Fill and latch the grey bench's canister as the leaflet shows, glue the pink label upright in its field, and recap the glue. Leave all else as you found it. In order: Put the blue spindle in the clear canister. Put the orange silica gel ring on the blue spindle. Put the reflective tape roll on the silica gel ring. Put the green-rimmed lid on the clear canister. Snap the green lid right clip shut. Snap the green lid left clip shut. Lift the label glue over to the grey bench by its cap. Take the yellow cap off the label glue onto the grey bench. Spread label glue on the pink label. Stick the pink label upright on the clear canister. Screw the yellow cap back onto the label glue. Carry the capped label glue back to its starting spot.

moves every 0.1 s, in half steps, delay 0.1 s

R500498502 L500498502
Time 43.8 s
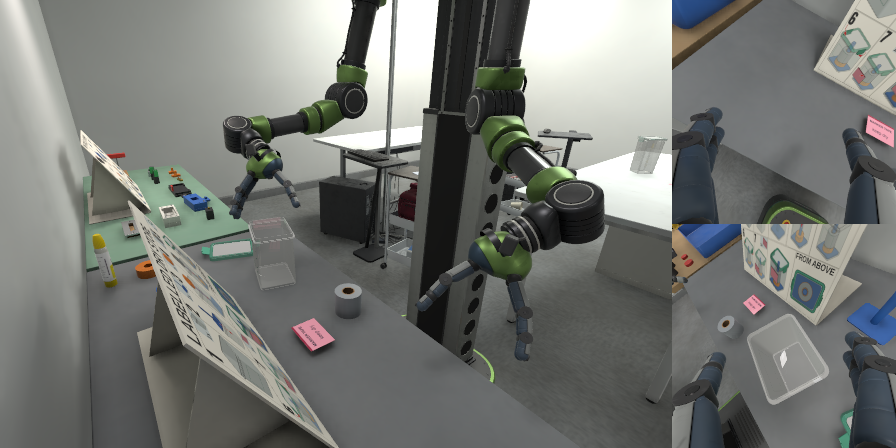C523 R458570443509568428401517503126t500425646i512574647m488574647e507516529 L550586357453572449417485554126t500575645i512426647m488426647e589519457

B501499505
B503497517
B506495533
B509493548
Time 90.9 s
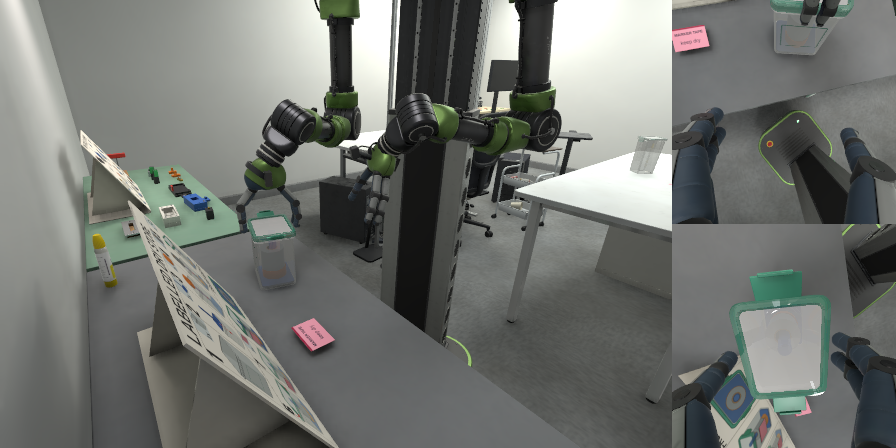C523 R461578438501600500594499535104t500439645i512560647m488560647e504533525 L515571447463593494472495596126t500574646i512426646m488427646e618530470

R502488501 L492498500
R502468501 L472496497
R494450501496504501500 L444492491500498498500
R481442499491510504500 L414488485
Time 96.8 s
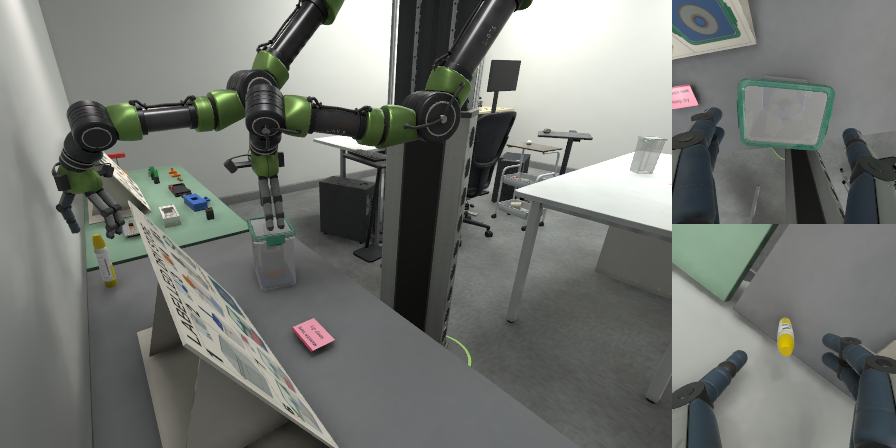C523 R364578429500600500599500483079t500452645i512548647m488548647e450508477 L461571438500600500465500594126t500575645i512426647m488426647e550520446

R504522501t500512500i500488500m500488500
Rt500512500i500488500m500488500
Rt500511500i500488500m500488500
Rt500503500i500497500m500497500
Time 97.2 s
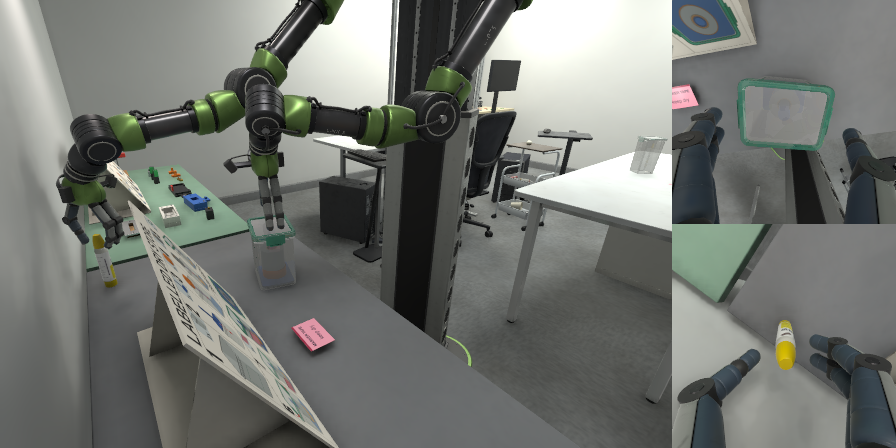C523 R364584429500600500599500483050t500467645i512534647m488534647e449507477 L461571438500600500465500594126t500575645i512426647m488426647e550520446

Rt500513497i500490498m500490498
Rt500501500i500498500m500498500
Rt500511497i500490498m500490498
Rt500497502i500499501m500499501
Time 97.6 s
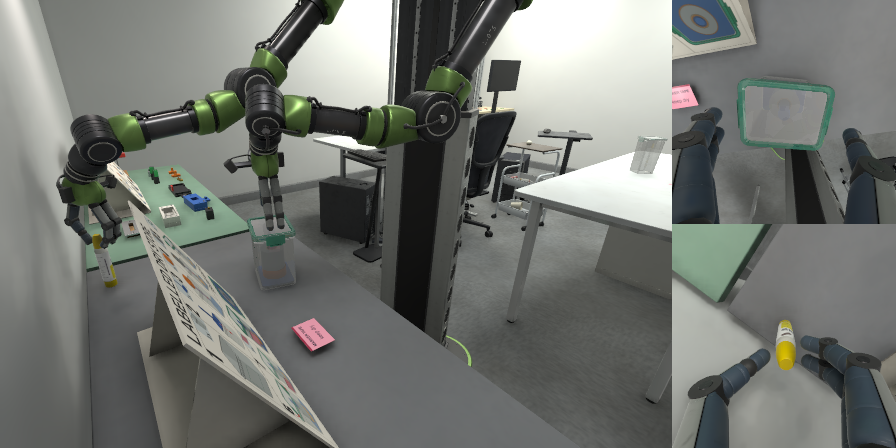C523 R364584429500600500599500483031t500477644i512525646m488525646e449507477 L461571438500600500465500594126t500575645i512426647m488426647e550520446

Rt500506499i500495499m500495499
Rt500495502i500502501m500502501
R504496501
hold
hold
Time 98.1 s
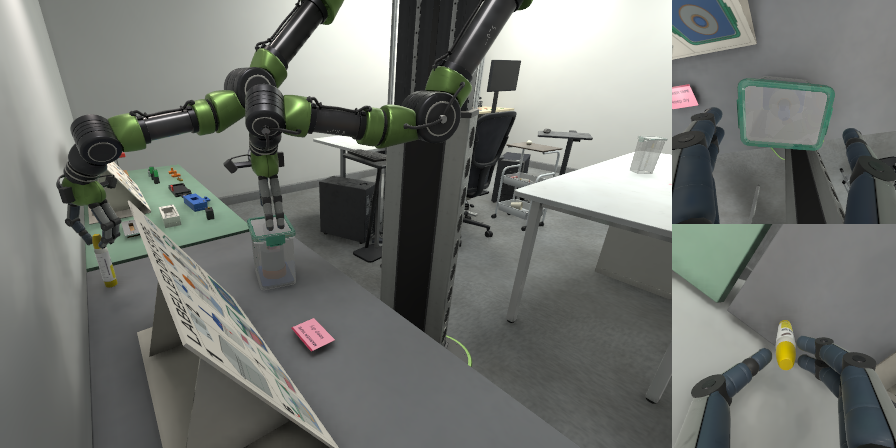C523 R364584429500600500599500483029t500477645i512523646m488523646e449507477 L461571438500600500465500594126t500575645i512426647m488426647e550520446

hold
Rt500509500i500492500m500492500 Lt500491500i500509500m500509500
Rt500503499i500498499m500498499 Lt500488500i500512500m500512500
Rt500511497i500492498m500492498 Lt500488500i500511500m500511500
Rt500505500i500495500m500495500 Lt500489499i500510499m500510499
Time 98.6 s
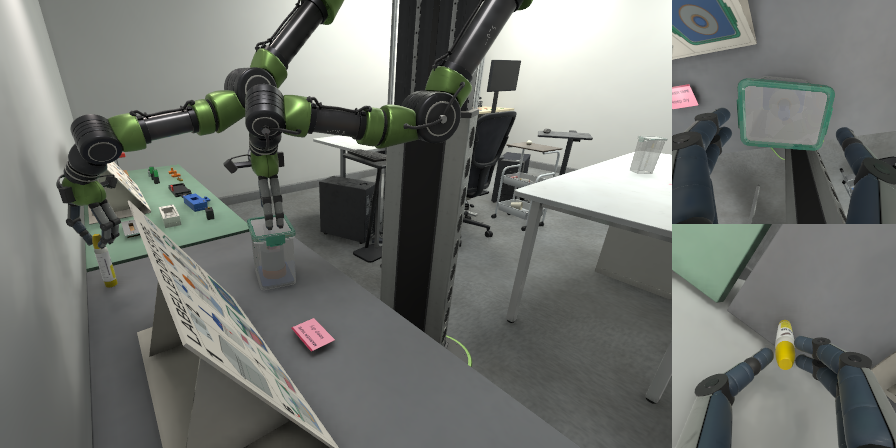C523 R364584429500600500599500483023t500480645i512519646m488520646e449507477 L461571438500600500465500594113t500566646i512436647m488436647e550520446

Rt500503501i500497501m500497501 Lt500489500i500510500m500510500
Rt500502501i500497501m500497501 Lt500489500i500511500m500511500
Rt500504498i500498499m500497499 Lt500488500i500511500m500511500
Rt500511495i500492497m500492497 Lt500488500i500511500m500511500
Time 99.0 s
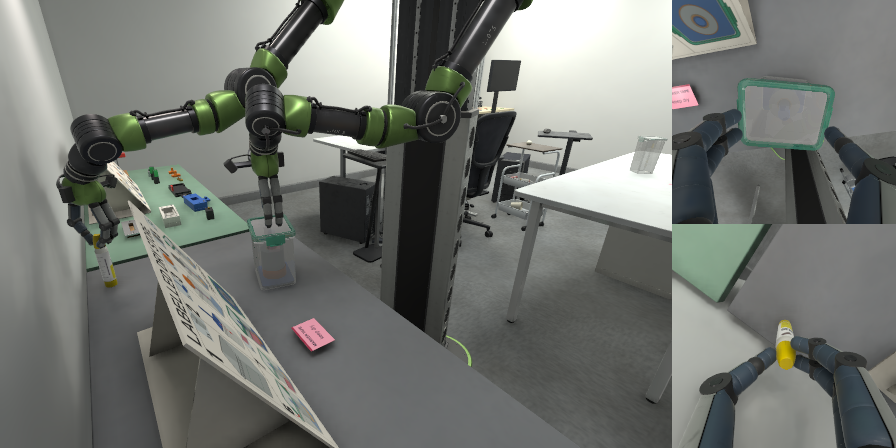C523 R364583429500600500599500483014t500484645i512515647m488516647e449507477 L461571438500600500465500594088t500553646i512448647m488448647e550520446

Rt500511495 Lt500488500i500511500m500511500
Rt500512495i500491496m500490496 Lt500488500i500512500m500511500
Rt500513495i500490496m500489496 Lt500488500i500512500m500512500
Rt500514494i500489496m500488495 Lt500494500i500512500m500512500
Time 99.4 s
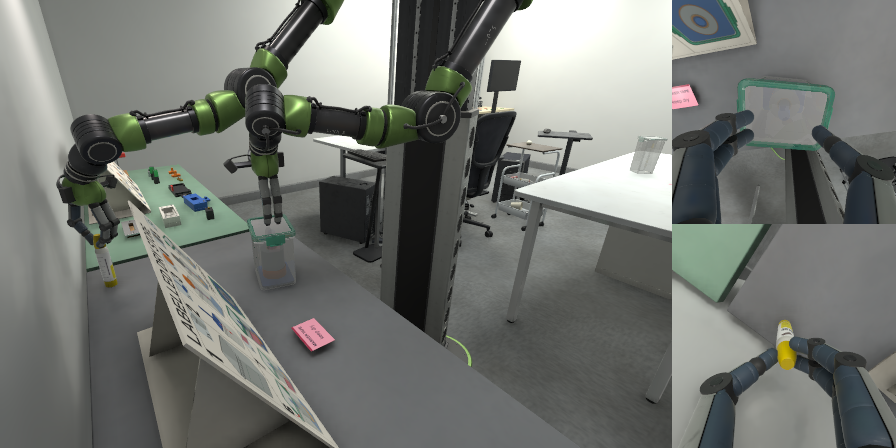C523 R364584429500600500599500483011t500487644i512514646m488515646e449507477 L461571438500600500465500594056t500536646i512463647m488463647e550520446

Lt500495500i500505500m500505500
Lt500499500i500501500
Lt500492499i500505499m500505499
Lt500498500i500503500m500503500
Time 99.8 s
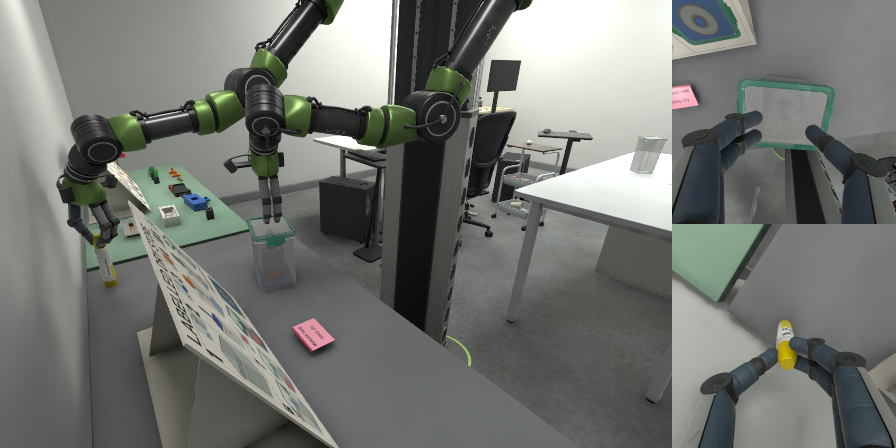C523 R364584429500600500599500483010t500487644i512514646m488515646e449507477 L461571438500600500465500594046t500531646i512469647m488469647e550520446

Lt500492498i500507498m500507498
Lt500501500i500500501m500501500
L504496499497500503500i500499500m500499500
L507492494492498508500
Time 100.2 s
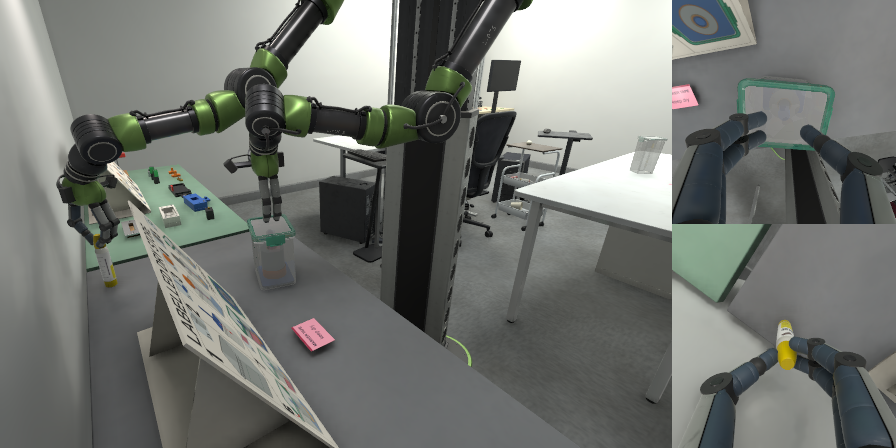C523 R364584429500600500599500483010t500487644i512514646m488515646e449507477 L461571438500600500465500594039t500528645i512472647m488473646e550520446

L508488490484496517500
L510484483475494525500
L515482478469494531500
L516482475465494534500
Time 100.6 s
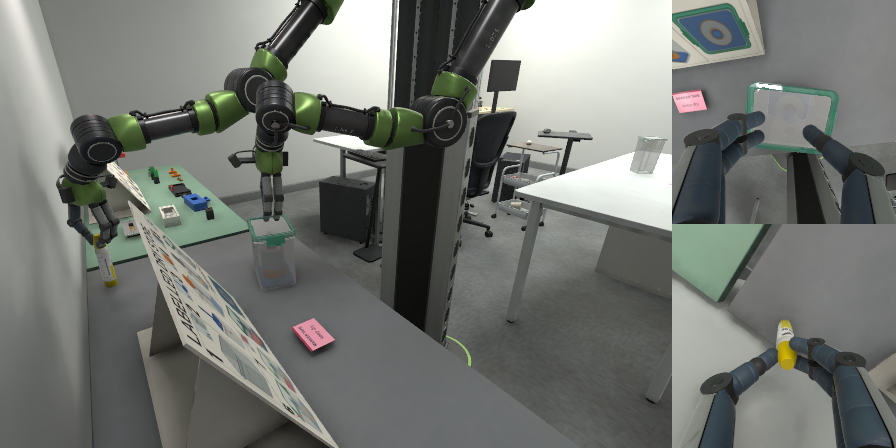C523 R364584429500600500599500483010t500487644i512514646m488515646e449507477 L462569435489599489463506593041t500530645i512471646m488471646e557524449

L518482475461494535500
L518484475461494535500
L518486475459496533500
L518488475461498533500
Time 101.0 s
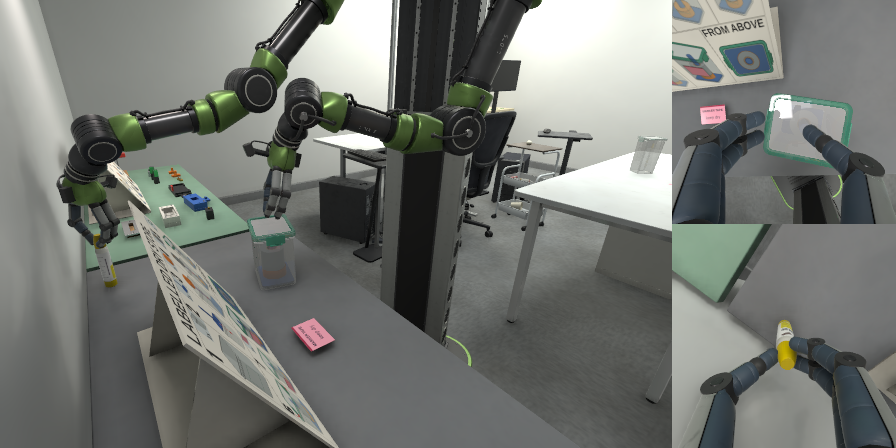C523 R364584429500600500599500483010t500487644i512514646m488515646e449507477 L463566431474592471458516589041t500530645i512471646m488471646e567528452

L520488474459498533500
L520488474459500533500
L523490476456502532500
L523490476456504530500
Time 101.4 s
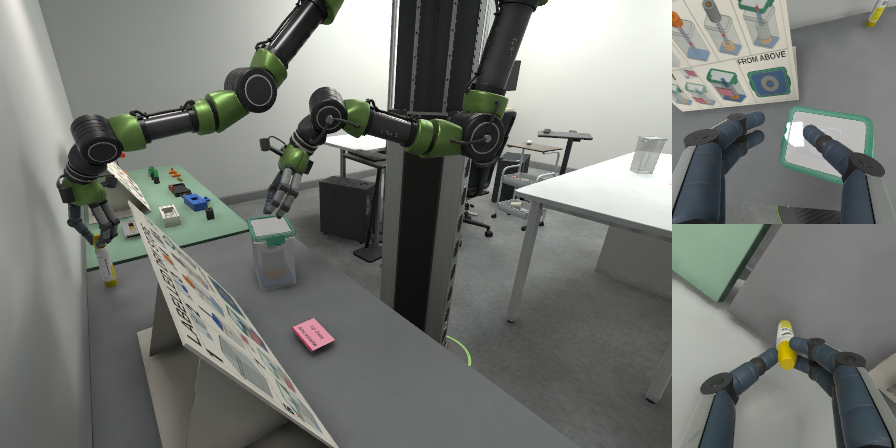C523 R364584429500600500599500483010t500487644i512514646m488515646e449507477 L466564426459577452454527584041t500530645i512471646m488471646e579531456

L525492475456504530500
L525492475455504528500
L525492475455506528500
Rm500487495 L527492475455506526500
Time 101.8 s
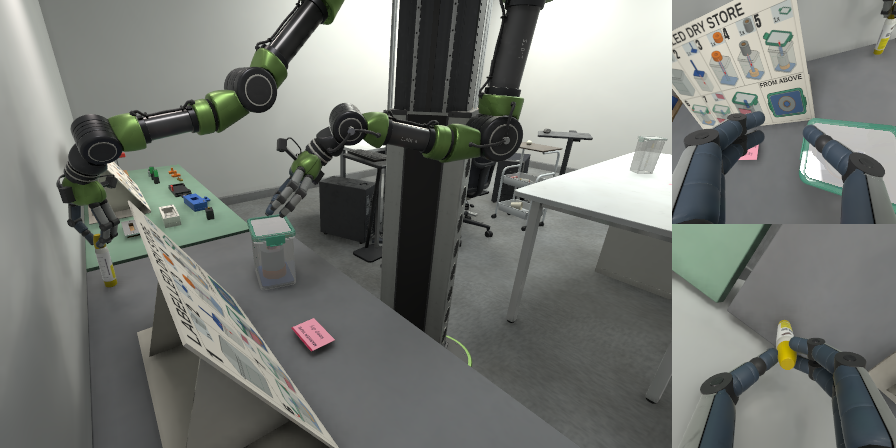C523 R364584429500600500599500483010t500487644i512514646m488515646e449507477 L469563421445553436450540576041t500530645i512471646m488471646e593533459

L527492477455508524500
L527494477455508524500
L527492477454508522500
L527494477452508521500
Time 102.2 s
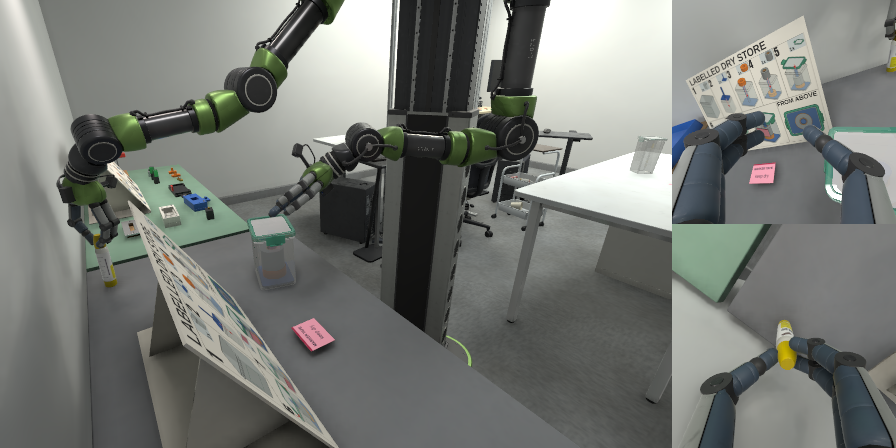C523 R364584429500600500599500483010t500487644i512514646m488515646e449507476 L472561417437529428447551567041t500530645i512471646m488471646e602533461

R502486501 L529494476451506519500
R502466501 L529494478451506519500
R502458501 L525496483460506514500
R504466501 L518496491473504509500
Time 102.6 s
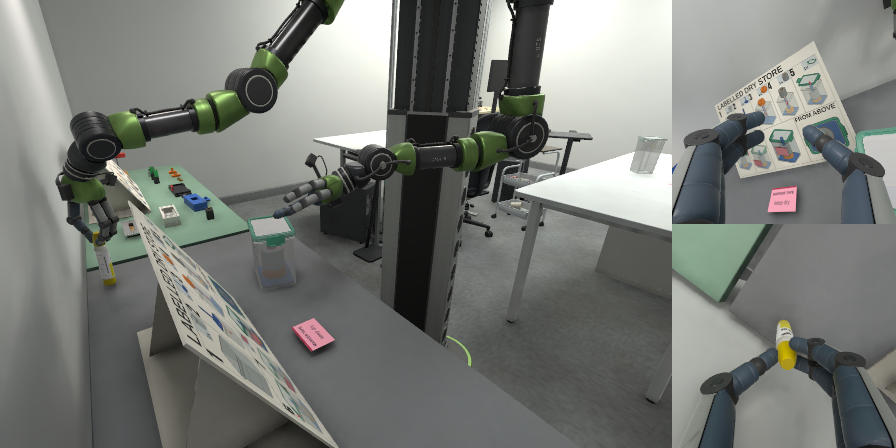C523 R364580429500600500599500483010t500487644i512514646m488515646e450507477 L476560413433503426443562555041t500530645i512471646m488471646e607532462

R504480501t500514494m500486494
Rt500516492i500487495m500484493
Rt500519491i500486494m500483492
R502496501m500482492
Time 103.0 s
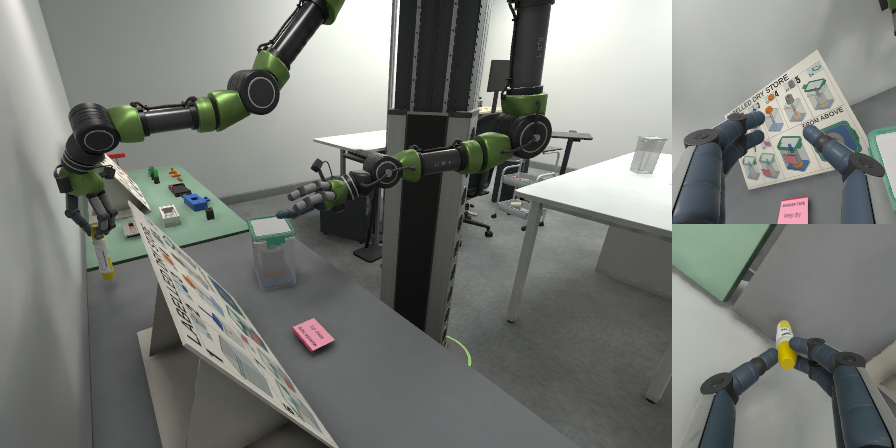C523 R364578429500600500599500483010t500487644i512514646m488515646e450508477 L477559412432498427443564552041t500530645i512471646m488471646e608532462

Ri500485494
hold
L504498499499500502500
R507484502496504499500 L511498493485502506500
R511474503491508496500 L517496487469504508500
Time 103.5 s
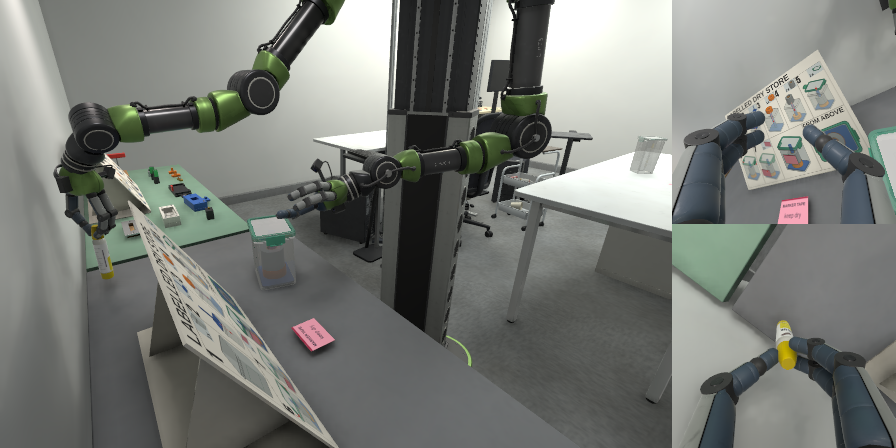C523 R364578429500600500599500483010t500487644i512514646m488514646e450508477 L477559412432497427442564551041t500530645i512471646m488471646e608532462

R526466506483516490500 L524496481457506511500
R543468508478524485500 L530494480451506510500
R566470510473530482500 L532494479451506510500
R583472510470532479500 L532494479449504509500
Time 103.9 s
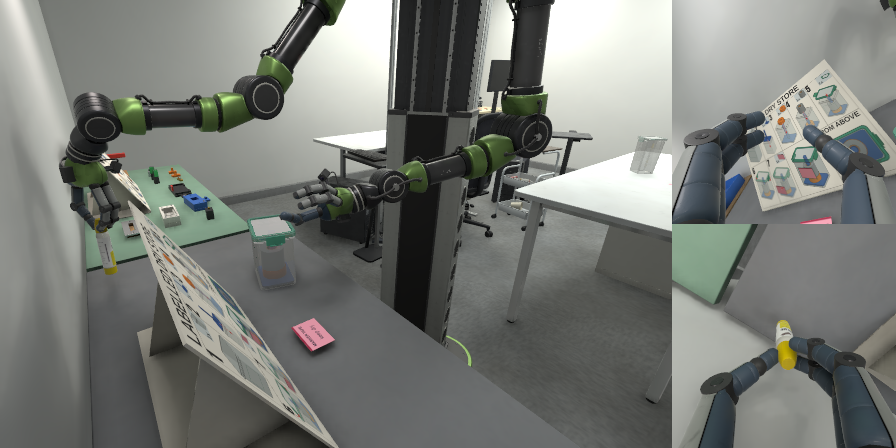C523 R370573430506599488596491472010t500487644i512514646m488514646e454513482 L481558409430475433440571536041t500530645i512471646m488471646e609532463

R598474510469534477500 L532494479449504509500
R606474512471534476500 L532494479449502509500
R613474513473534474500 L532492479448502507500
R616474512473534474500 L533492477450502507500
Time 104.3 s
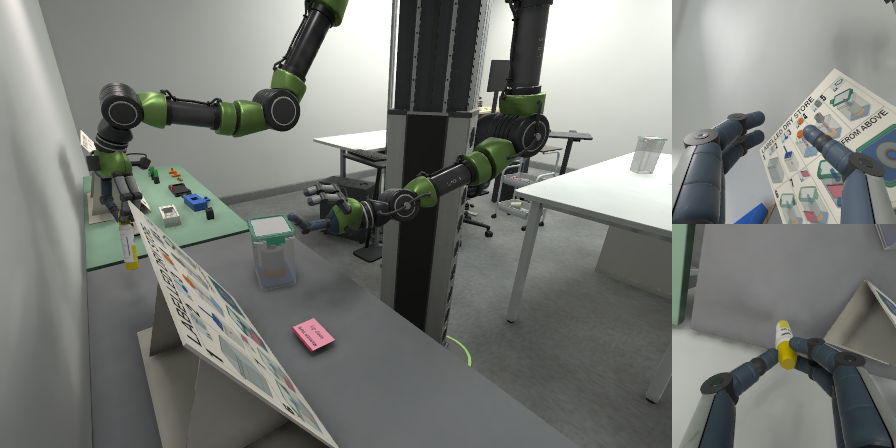C523 R385569431513595470587475458010t500487644i512514646m488514646e464521489 L486557406431454444437576516041t500530645i512471646m488471646e608532464

R622474510474534471500 L533490477450500505500
R626474509474534470500 L533490477450500505500
R630474506475534467500 L535490477450500505500
R630474502475534467500 L535490477448500505500
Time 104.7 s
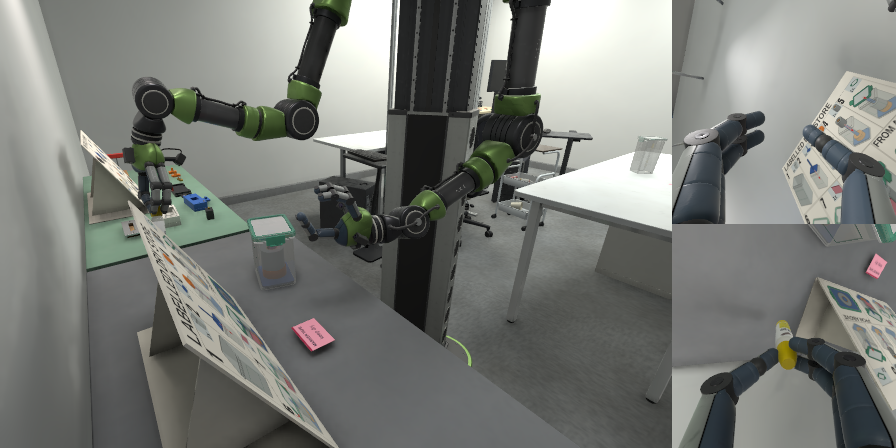C523 R402566431519588456575458449010t500487644i512514646m488514646e472526495 L490555403432440457435576498041t500530645i512471646m488471646e605533465

R635476495477532467500 L537490476448500505500
R637476488479532464500 L537488476449500503500
R641476479478530462500 L537488476449498503500
R641476470478528462500 L537486474449498503500
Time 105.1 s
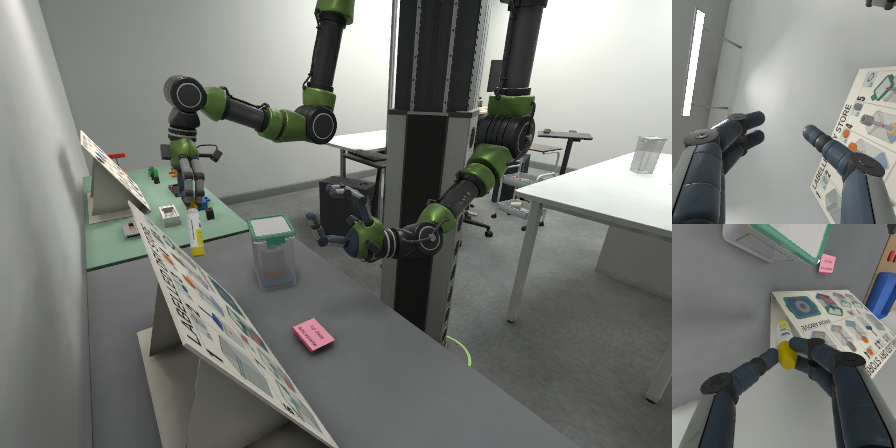C523 R426561429524576440553437443010t500487644i512514646m488514646e487531504 L496553399433429479433570474041t500530645i512471646m488471646e599533462

R641478464480526462500 L537488474449498503500
R641478460482524461500 L539486474449498503500
R640478458483522459500 L539486474449498503500
R640476456483522457500 L539484474450498505500
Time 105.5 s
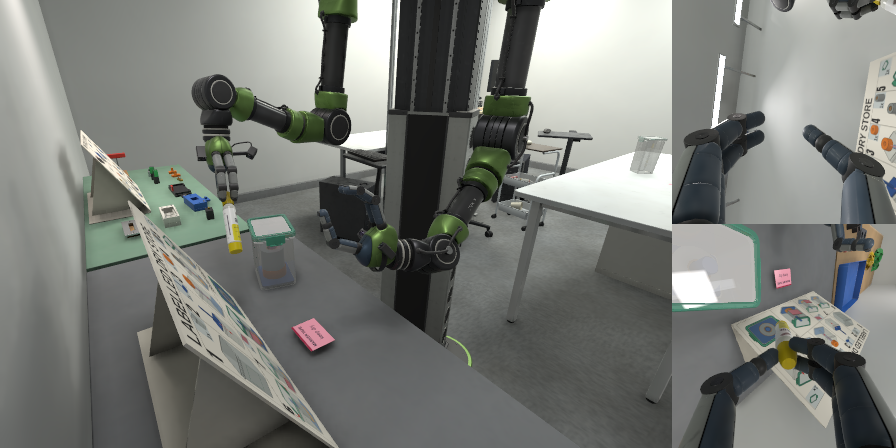C523 R448557423529563428531423444010t500487644i512514646m488514646e496533511 L502551395434424499433559455041t500530645i512471646m488471646e595533458

R637472455484520454500 L539484474450498505500
R637470455488518453500 L541484473448498505500
R637466455492514452500 L541484473447496503500
R635462455493510450500 L543484473447496503500
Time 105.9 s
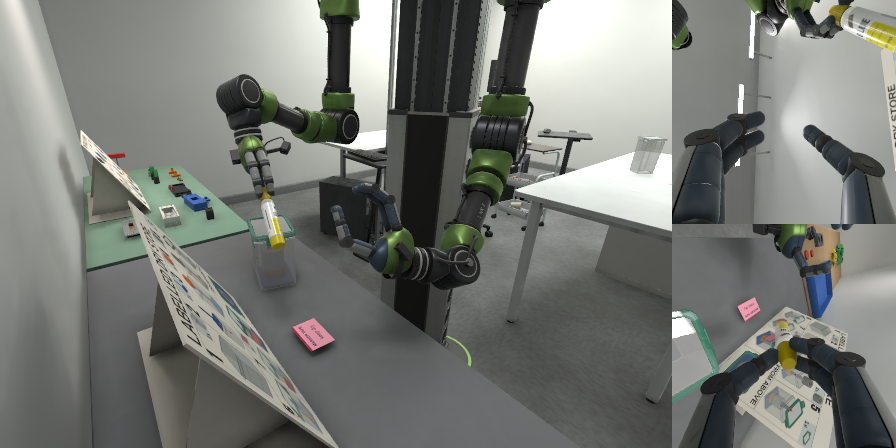C523 R467553416534552421508415448010t500487644i512514646m488514646e501533515 L507549392436425517432545442041t500530645i512471646m488471646e592533453

R634458458497508449500 L543484473450496505500
R628454459499504447500 L543482473450496505500
R624452460501502448500 L543484473450496505500
R620450461503500448500 L543482473448496507500
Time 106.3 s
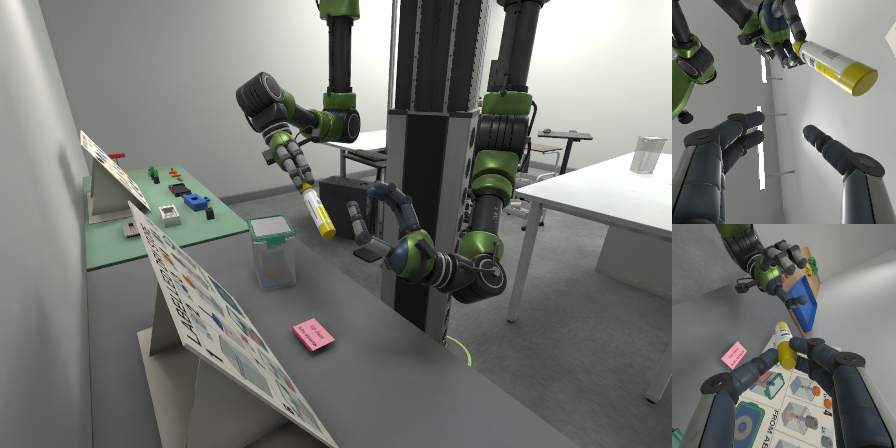C523 R488546409542540419483416449010t500487644i512514646m488514646e502533517 L514547387437431536433525430041t500530645i512471646m488471646e590532445

R617446464505498447500 L543482473448496507500
R611444466508496449500 L543484473449494509500
R601446468508496450500t500518492i500486495m500481491 L543484473449494509500
R590452473508496457500 L543482473449494509500
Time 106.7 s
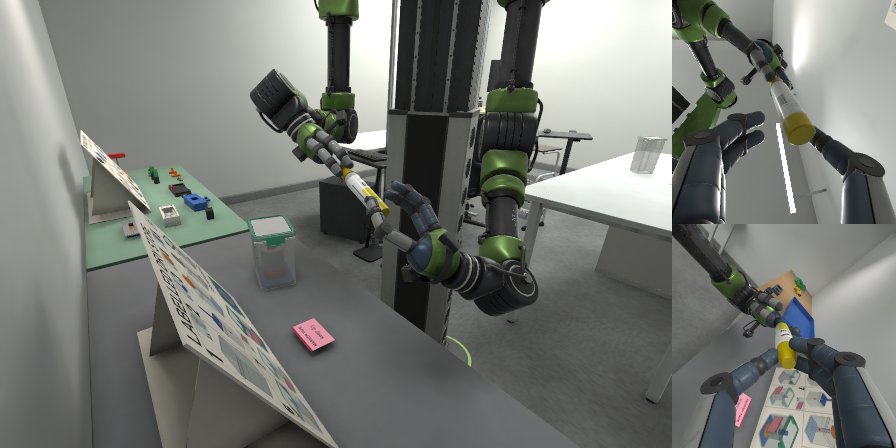C523 R508537402554528420458427446010t500487644i512514646m488514646e501533514 L521545382438443554435499424041t500530645i512471646m488471646e589529435

R571462480508496465500 L543482473449496509500
R552472485507498471500 L545482472449496511500
R531482492518504465500 L545482472450494513500
R516492498532510448500 L543482473450494513500
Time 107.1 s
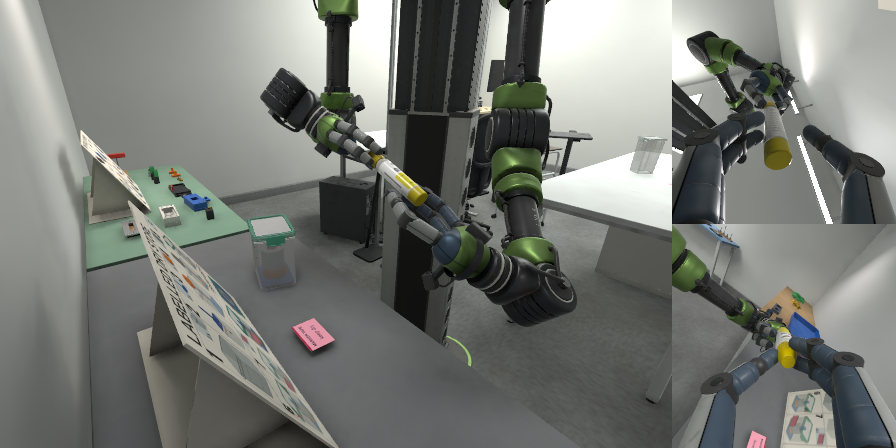C523 R518532399559522422446439442010t500487644i512514646m488514645e500533512 L528542378439456566438474426042t500530645i512471646m488470647e589527426

R506496500552518427500 L543482475452494514500
R500498502568524410500 L543482475452496514500m500501500
R499498502578526400500 L540484478456496515500
R499500504581526395500 L536486480460498514500
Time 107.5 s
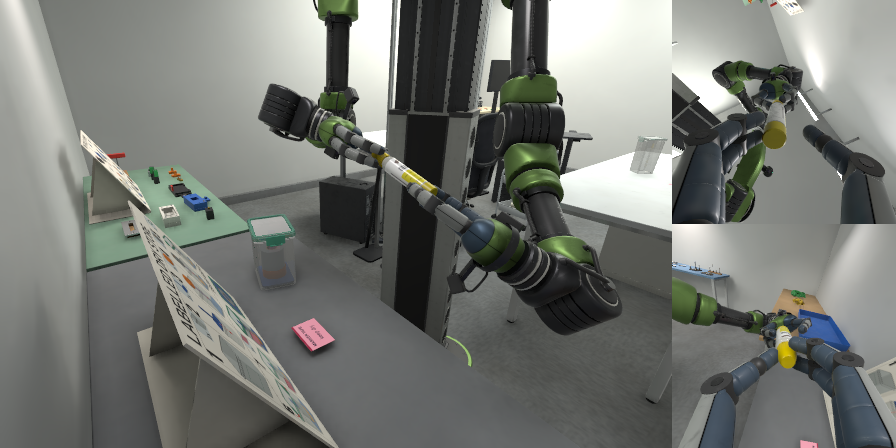C523 R519531398559521422425479438010t500487644i512514646m488514645e500533511 L534541374440469573442453433042t500530645i512471646m488471647e590524420

R499500504582528392500 L529488484468498512500
R501500504582528392500 L520490491475498508500
R501498504582530392500 L513492495
R501498504582530392500 L506496500492500502500
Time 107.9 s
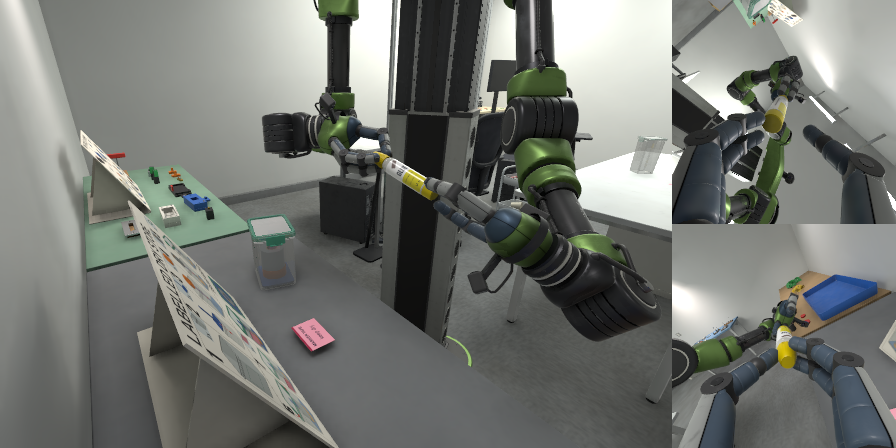C523 R519531398559522423425550457010t500487644i512514646m488514645e501533515 L539539371440478577447439441041t500530645i512471646m488471647e591521414

R499500504582530392500
R499500504582530391500
R499500504582530391500
R501500504581530395500
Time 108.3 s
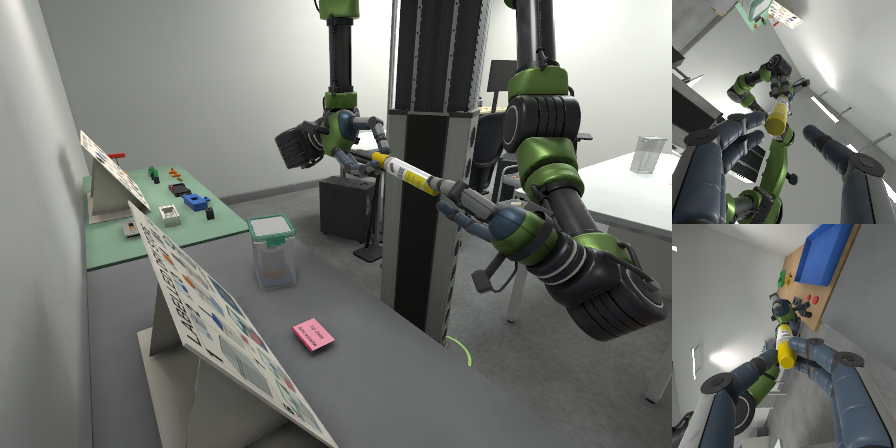C523 R519531398560521423474596507010t500487644i512514646m488514645e504532526 L539539371441479578447437443041t500530645i512471646m488471647e591521413

R501500504573528405500
R501498504562524418500
R499498504541516444500
R499498504523510469500
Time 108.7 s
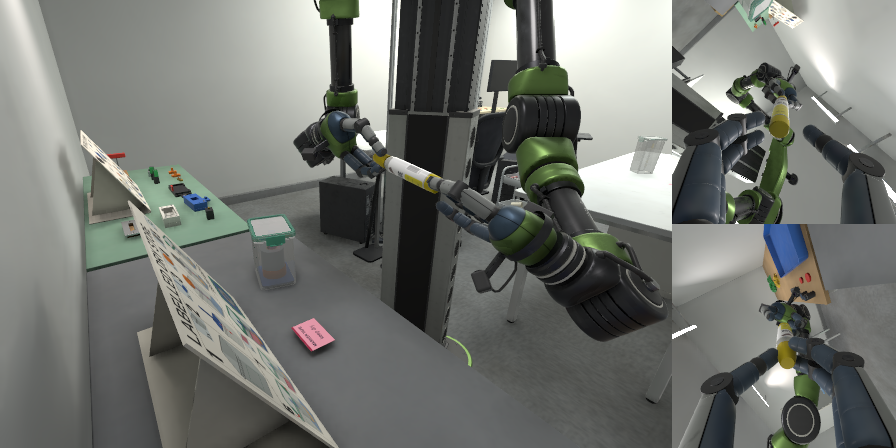C523 R519531399560521423520590540010t500487644i512514646m488514645e505531533 L539539371441479578447437443041t500530645i512471646m488471647e591521413

hold
hold
hold
hold
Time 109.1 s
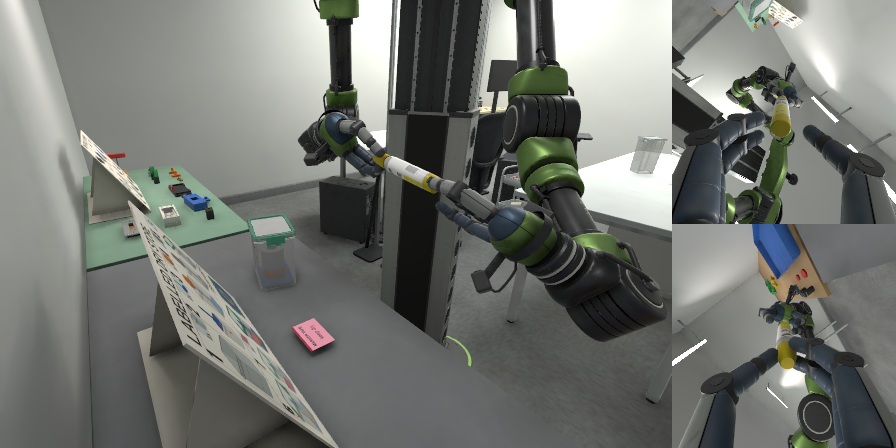C523 R518531399559521422529585545010t500487644i512514646m488514645e504531535 L539539371441479578447437443041t500530645i512471646m488471646e591521413

hold
hold
R499500504 L499498504
L497498505
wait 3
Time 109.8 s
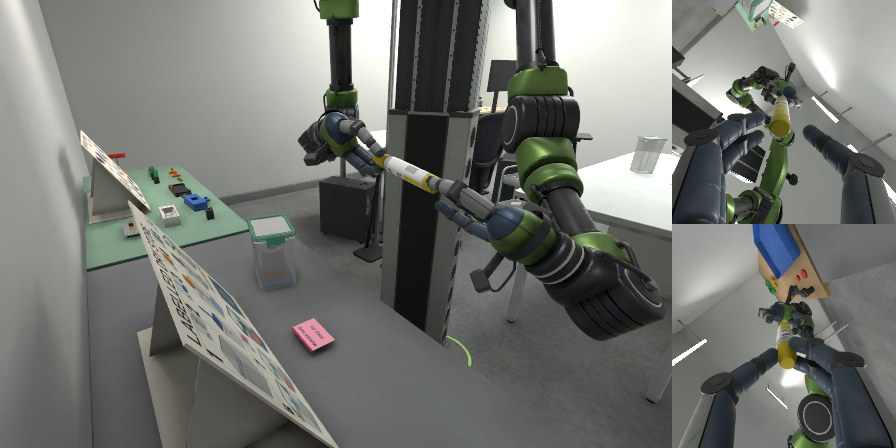C523 R518532399559521422528585545010t500487644i512514646m488514645e504531535 L539539371441479578447437443041t500530645i512471646m488471647e591521413

hold
L493490520
L483484537
Ri500485494m500482492 L469480555
L460478564500500502500
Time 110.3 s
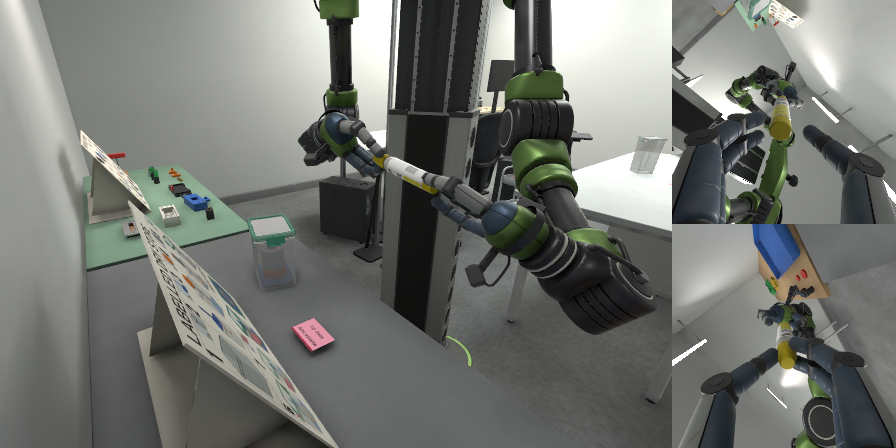C523 R518532399559521422528585545010t500487644i512514646m488514645e504531535 L537538374441479578447437443041t500530645i512471646m488471647e591523417

R499498504 L459482560
L467488548
L478492528
hold
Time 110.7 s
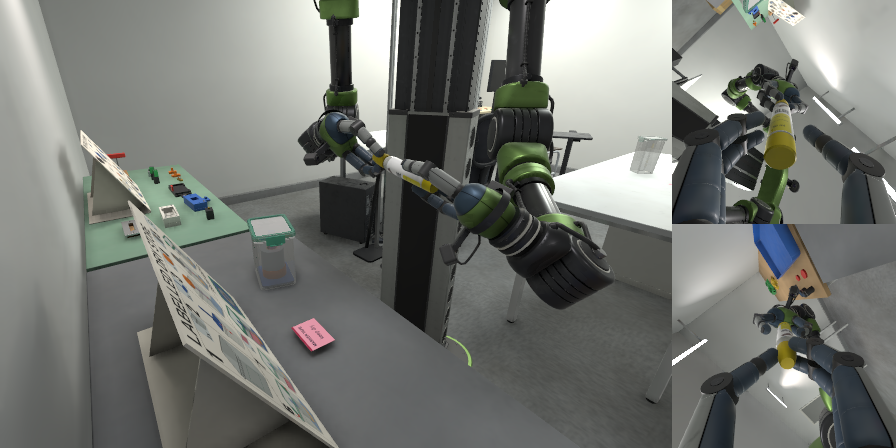C523 R518531399559521422528585545010t500487644i512513646m488514645e504531535 L531535383441479578447437443041t500530645i512471646m488471647e590527428

hold
hold
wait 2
Lt500492500i500508500m500508500
Lt500489500i500512500m500512500
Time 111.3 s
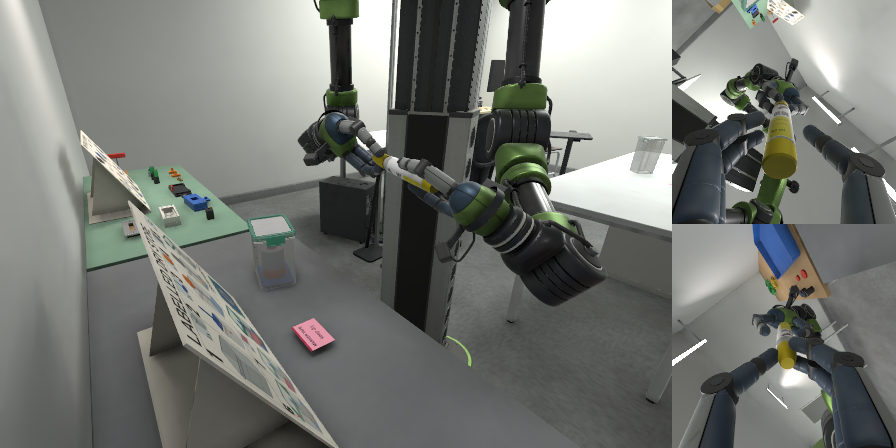C523 R518532399559521422528585545010t500487644i512513646m488514645e505531535 L530535383441478578448437443041t500530645i512471646m488471647e590528429

Lt500489500i500512500m500512500
Lt500498499i500502499m500502499
Lt500491497i500507498m500507498
Lt500485494i500512496m500511496
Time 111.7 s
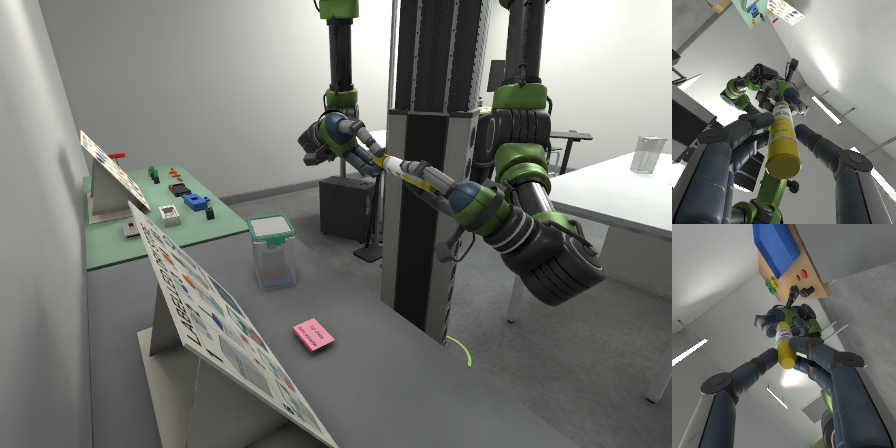C523 R518532399559521422528585545009t500487644i512513646m488514645e505531535 L530535384441478578448437443021t500519644i512481646m488482646e590528429

R501498504495498505500 L500500502501500498500t500489496i500509497m500509497
R501498504487496516500 L499502502503502495500t500489496i500511497m500509497
R501498504470490537500 L499504502509504487500t500488495i500512496m500510497
R501498504447482567500 L499502502515506480500t500487495i500513496m500511497
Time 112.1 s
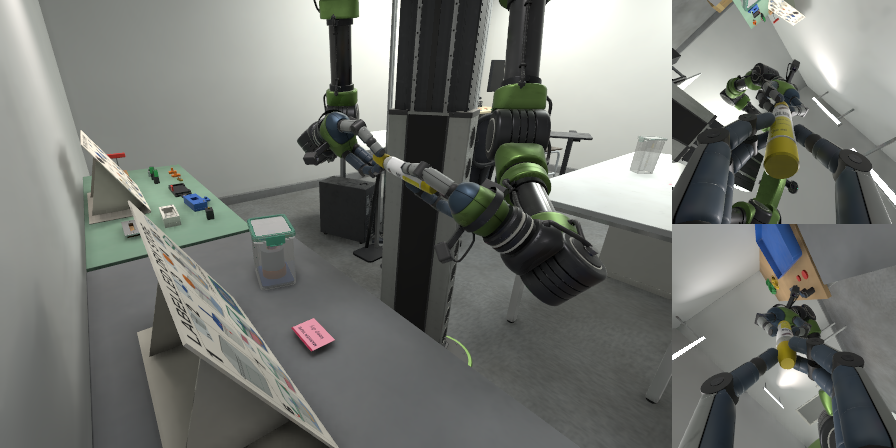C523 R518531399559521422521589540009t500487644i512514646m488514645e505531535 L530536384441479578446439442017t500517644i512482646m488484646e590528430

R501498504428474591500 L498502500522506472500t500485494i500514495m500512496
R501496504417470606500 L498500500525508469500t500483493i500515494m500514495
R503498505415468610500 L499500502525508467500t500482492i500516493m500514494
R503500505413466611500 L500500502525508467500t500482492i500517493m500515494
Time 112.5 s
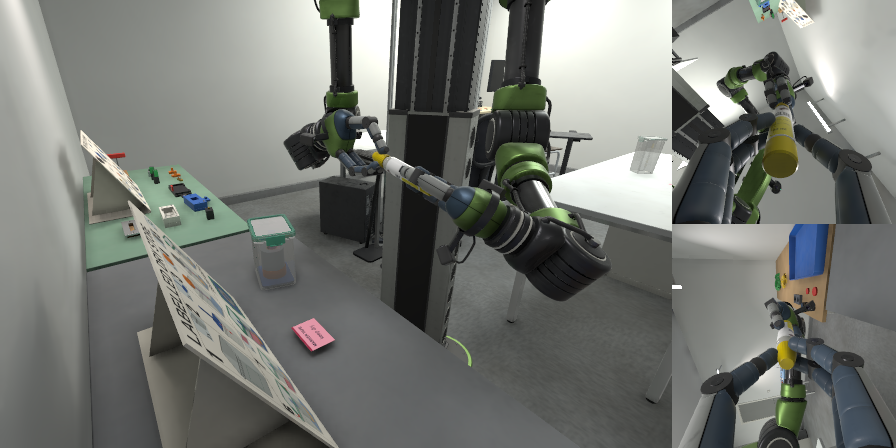C523 R519531399559521422475596507009t500487644i512513646m488514645e505532529 L530536383441478578436454439016t500516644i512482646m488484646e590528431

R504500507413466613500 L500500502525508467500
R502500508413466613500t500517492i500486494m500483493 L500500502527510466500t500481492
R502500508413466613500 L499500502527510466500
R500502506413466613500 L499500502526510464500i500518493
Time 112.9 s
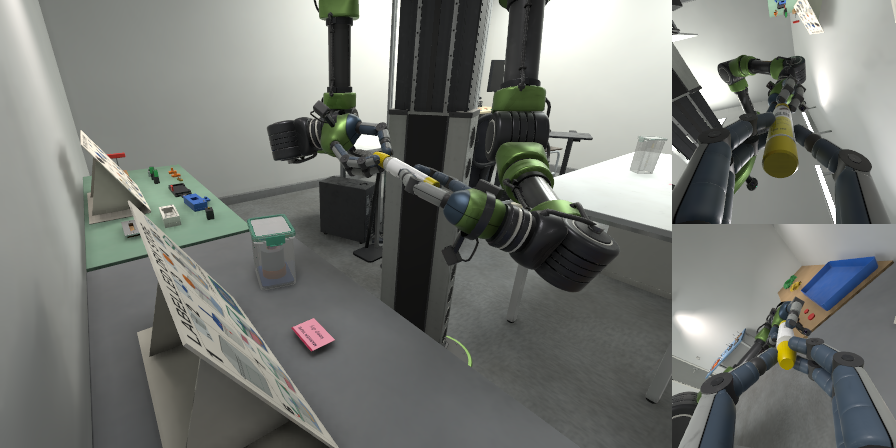C523 R519531400559521422424547455009t500487644i512513646m488514645e502533517 L530536383441478578425478437016t500516644i512482646m488484646e591529433

R500502506413466613500 L500500502526508464500
R500502506413468613500 L500498502526508464500
R499500504413468613500 L500498502525508467500
R499500504413468613500 L500498502525510467500
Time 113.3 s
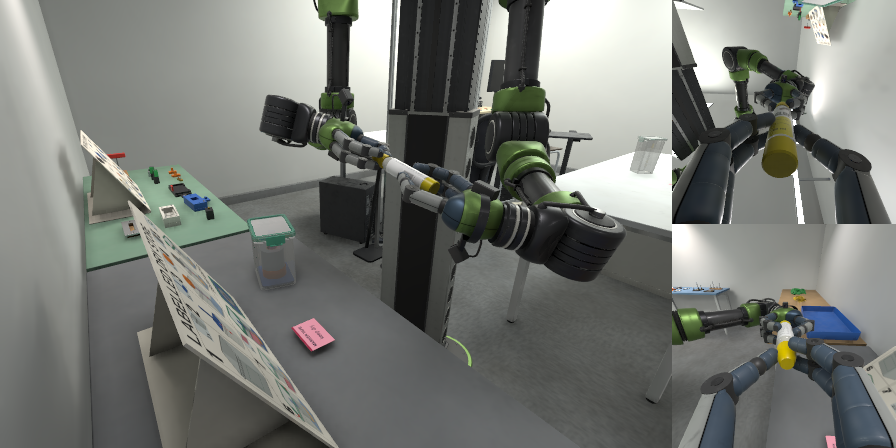C523 R519532400559520422424480438009t500487644i512513646m488514645e500533513 L530536384441478578421500439016t500516644i512482646m488484646e592529434

R499502504413468613500 L500500502525510467500
R497502505414468615500 L500500502527510466500
R497502503414470615500 L500500502527510466500
R497500503414470615500 L500498502527510466500
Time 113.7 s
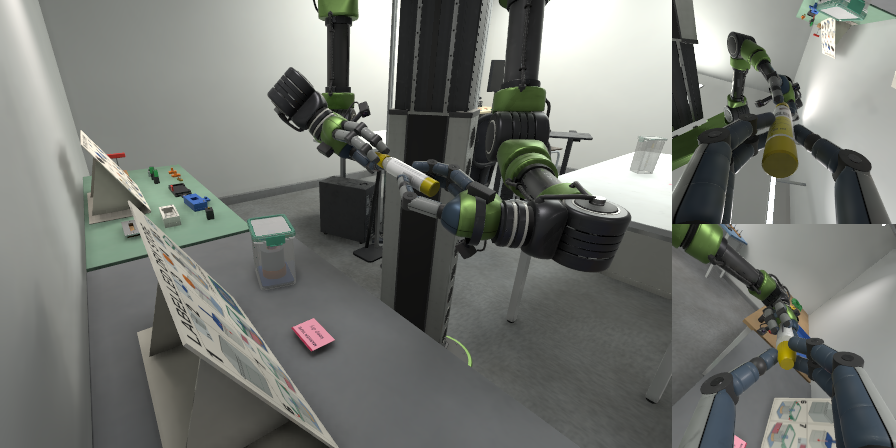C523 R519533400560520422468417454009t500487644i512513646m488514645e501533514 L530537384441478578419523445016t500516644i512482646m488484646e592529434

R497500503414470615500 L500498502525510467500
R495498503414470615500 L499500502524510465500
R495498503411470613500 L499500502524510465500
R495498503411470613500 L499500502526510464500
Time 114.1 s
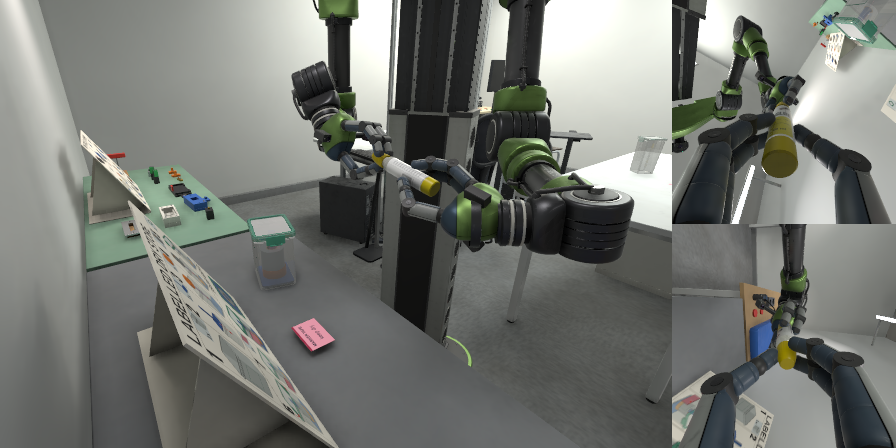C523 R518533400560521423538408505009t500487644i512513646m488514645e502533525 L530537383441478578424547455016t500516644i512482646m488484646e591529432

R497498503411470613500 L501500504527508466500
R497496503411470613500 L501500504527508466500
R499496502416472606500 L500500502523508469500
R499496504423476596500 L500498502522510472500
